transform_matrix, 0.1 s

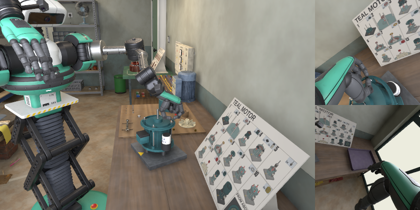R 461 -212 424, 0 0 -100, 100 0 0, 96, tips 15 -12 123, 21 106 124, 4 106 125, -13 107 122, -28 104 102. L 608 217 170, 1 1 -100, -58 -81 -1, 1, tips 18 -34 106, 19 -56 108, 7 -44 64, -10 -41 58, -22 -41 52. Base. Camera 1041 -469 539, -56 75 -35, 80 60 0
right matrix: 0.001 1.000 -0.002 0.461 1.000 -0.001 0.000 -0.212 0.000 -0.002 -1.000 0.424; gripper: 0.096; thumb: 0.015 -0.012 0.123; index: 0.021 0.106 0.124; middle: 0.004 0.106 0.125; ring: -0.013 0.107 0.122; little: -0.028 0.104 0.102
left matrix: 0.813 -0.582 0.006 0.608 -0.582 -0.813 0.014 0.217 -0.003 -0.014 -1.000 0.170; gripper: 0.001; thumb: 0.018 -0.034 0.106; index: 0.019 -0.056 0.108; middle: 0.007 -0.044 0.064; ring: -0.010 -0.041 0.058; little: -0.022 -0.041 0.052
base: 0.000 0.000 0.000

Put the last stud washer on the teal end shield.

left matrix: 0.814 -0.581 0.004 0.608 -0.581 -0.814 0.012 0.217 -0.003 -0.012 -1.000 0.159; gripper: 0.000; thumb: 0.018 -0.038 0.105; index: 0.020 -0.052 0.106; ring: -0.011 -0.042 0.058; little: -0.021 -0.040 0.053
